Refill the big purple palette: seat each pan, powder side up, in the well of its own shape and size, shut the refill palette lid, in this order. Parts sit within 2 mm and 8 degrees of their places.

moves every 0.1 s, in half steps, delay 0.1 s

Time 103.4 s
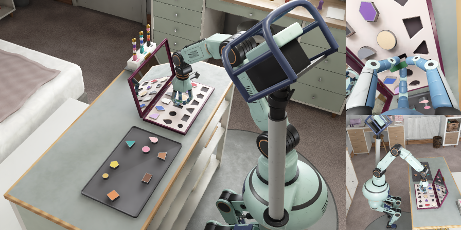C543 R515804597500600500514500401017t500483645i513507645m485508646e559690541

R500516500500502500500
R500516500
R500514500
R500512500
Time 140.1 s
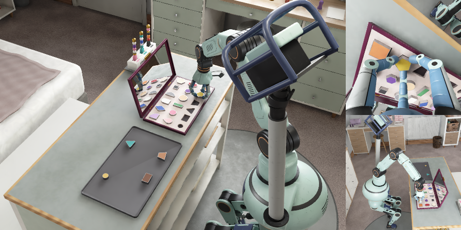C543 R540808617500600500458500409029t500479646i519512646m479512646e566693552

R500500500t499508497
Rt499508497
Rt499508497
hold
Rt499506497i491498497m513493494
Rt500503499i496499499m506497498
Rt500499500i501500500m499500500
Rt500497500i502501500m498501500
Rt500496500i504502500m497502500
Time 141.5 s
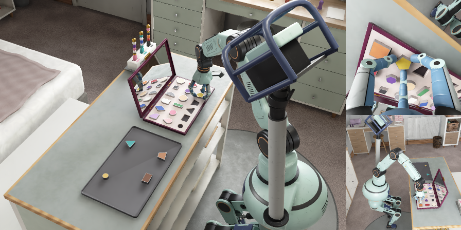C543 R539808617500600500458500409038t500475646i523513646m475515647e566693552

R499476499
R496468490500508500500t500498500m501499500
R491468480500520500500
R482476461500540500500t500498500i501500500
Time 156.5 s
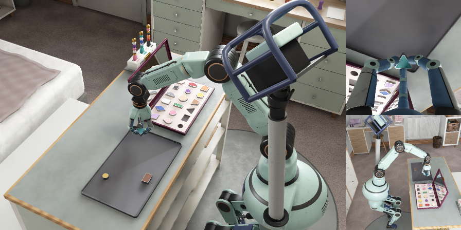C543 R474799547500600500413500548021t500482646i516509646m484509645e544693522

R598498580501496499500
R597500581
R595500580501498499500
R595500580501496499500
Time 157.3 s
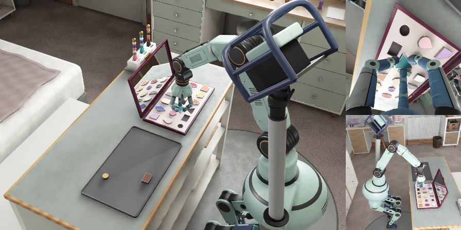C543 R516799582499600500411499545021t500482646i516509646m484509645e563683531

R551500543501498499500
R530500526
R514500511
hold
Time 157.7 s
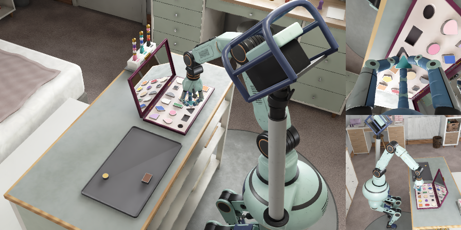C543 R526799591499600500410499544021t500482646i516509646m484509645e567683533

hold
hold
R499514501
R499526501
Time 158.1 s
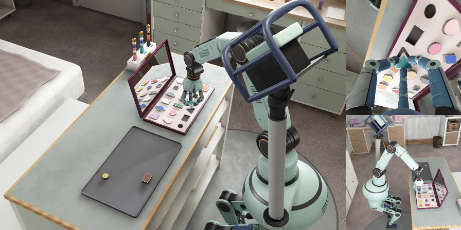C543 R526799591500600500410499544021t500482646i516509646m484509645e567683534

R500534500
R500534500
R500526500500498500500
R500520500m509494496
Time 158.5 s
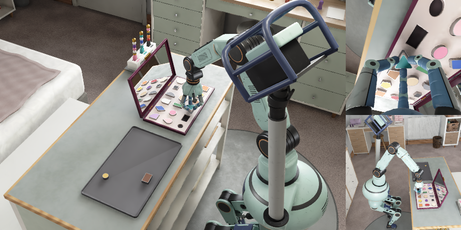C543 R526806591500600500410500544021t500482646i516509646m484509645e564685536

R500512500
R500508500
hold
hold
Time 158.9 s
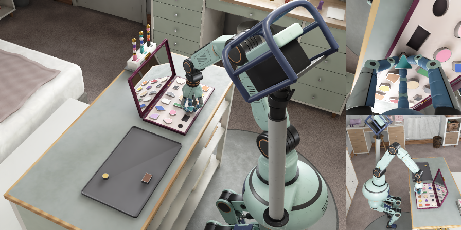C543 R526808591500600500410500543021t500482646i517509646m484509645e563686538

hold
hold
R500500500
hold
hold
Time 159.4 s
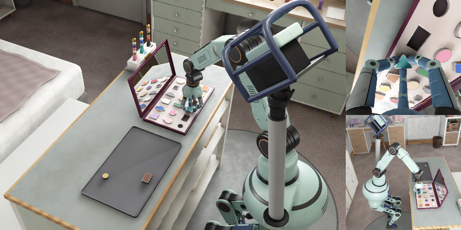C543 R526808591500600500410500543021t500481646i516509645m484509646e563686538

hold
Rt500505498i494496497m506497497
Rt500501500i499499500m501499500
Rt500498500i501501500m498501500
Rt500497500i502501500m498501500
Rt500498500
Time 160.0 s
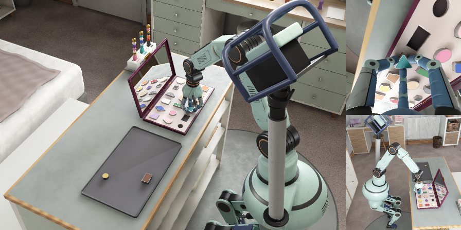C543 R526808591500600500410500543024t500480646i518510646m482510646e563686538

hold
R500494500
R500482500
R497472494t500493500i505503500m494504500
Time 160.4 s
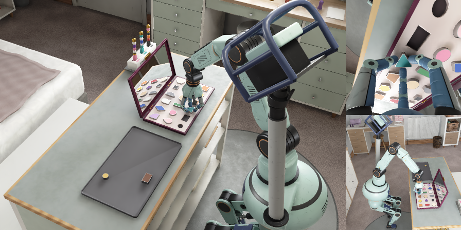C543 R526807591500600500410500543026t500479646i519511646m481510646e564686537

R491470480500498500500t500492500i506504500
R481474459500494500500i505503501
R467478430500488500500i503502501m497502501
R457486406500484500500
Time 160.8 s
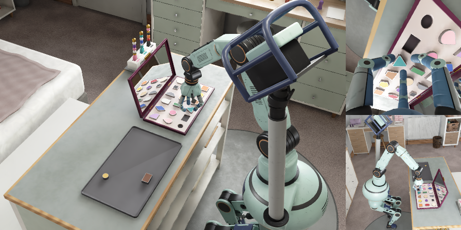C543 R523801584500600500408500540040t500471646i524514646m476514646e566683533

R451492392500482500500
R448496389499482499500t500500501
R448498387497482500500
R449500388499482501500
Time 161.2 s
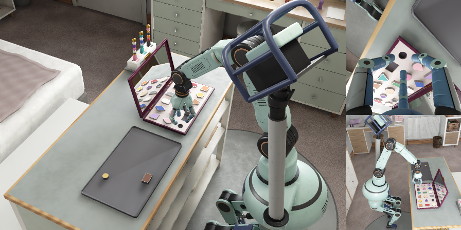C543 R512799561501600501404500527042t500471647i525514647m475514647e566679523

R448500387499482501500
R448500390497482500500
R448502390497482500500
R448502387497482500500
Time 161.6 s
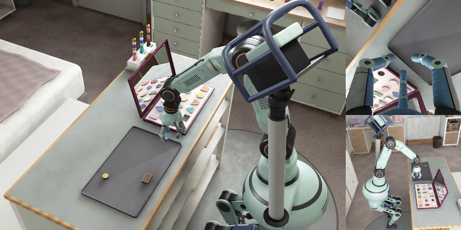C543 R501799536500600501401500514042t500471647i525514647m475514647e564679516

R448500387499482501500
R448500387499482501500
R446504388497482500500
R449508391497482500500
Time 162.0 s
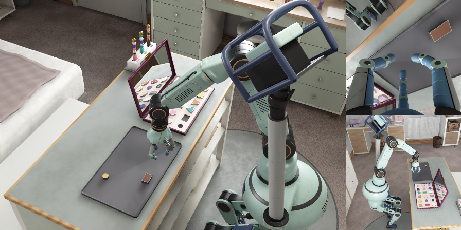C543 R490799511500600501400500500042t500471647i525514647m475514647e559681511

R454510404499484501500
R463510423499488501500
R475510448497492500500
R487508471
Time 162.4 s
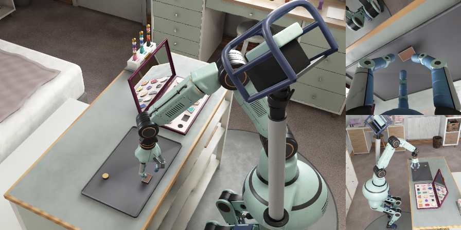C543 R481802491500600501401501489042t500471647i525514647m475514647e550685504

R495504487499498501500
hold
hold
R500510503
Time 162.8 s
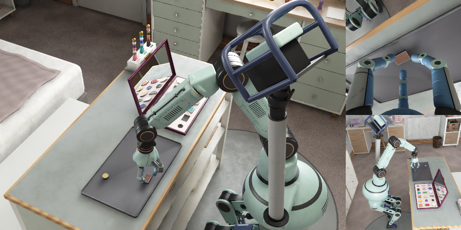C543 R480802489500600500401500488042t500471647i525514647m475514647e548686503

R500522503
R500528503
R500528503500498500500
R501524501
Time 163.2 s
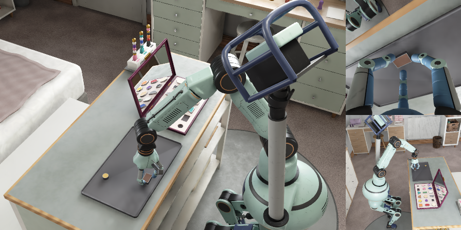C543 R480807489500600500401500487042t500471647i525514647m475514647e546688503

R500516500500500500500
R500508500
hold
hold
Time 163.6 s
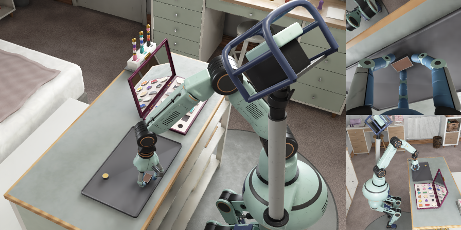C543 R480810490500600500401500487042t500471647i525514647m475514647e544689503

Rt500506500i495497500m506497500
Ri491495500m509495500
Rt500506500i495497500m505497500
Rm503499500
Rt500505498i496497498m505497497
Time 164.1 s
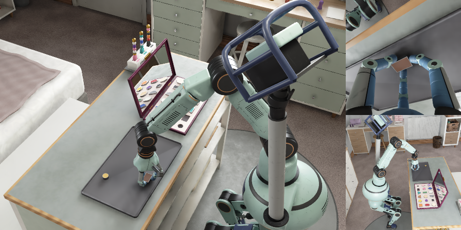C543 R480810490500600500401500487031t500476647i520512647m480512648e544689503

Rt500508496i491494495m510494495
Rt500511495i487492493m513491493
Ri488493494
Ri490495496
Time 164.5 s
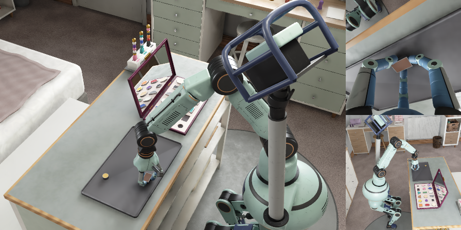C543 R480810490500600500401500487027t500477646i518510646m481512646e544689503

Ri491496496
Rm511491494
R500496500
R500482500
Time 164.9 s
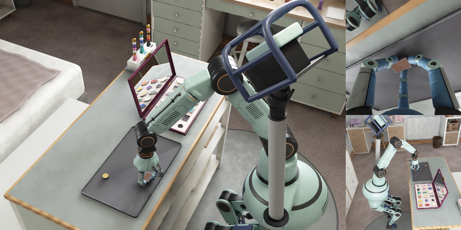C543 R480810490500600500401500487027t500478646i517510645m481512646e544689503

R501468501
R506462514
R514464532m511490494
R527470562500502500500
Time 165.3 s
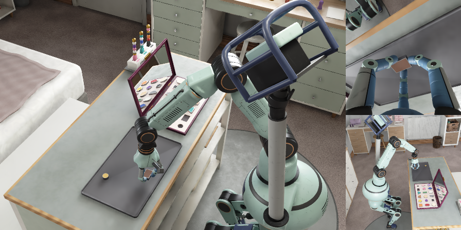C543 R480804491500600500401500487027t500478646i517510645m481512646e548687503

R542478587
R548486601
R548494606501502499500
R548498606i492496497m511489494
